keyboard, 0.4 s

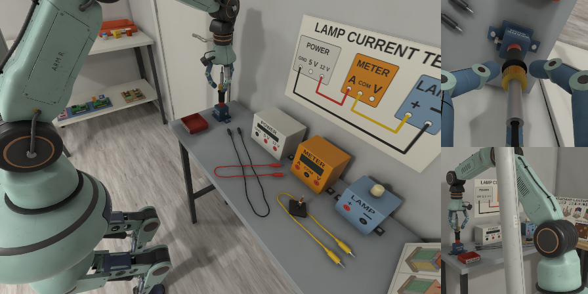R 9 374 747, 0 100 1, -36 -1 93, 37, tips 0 -26 146, 23 13 147, -23 13 147. Base. Camera 1317, 1 68 73, 100 -1 0

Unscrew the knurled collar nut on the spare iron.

> e45 thumb 0 -1 1
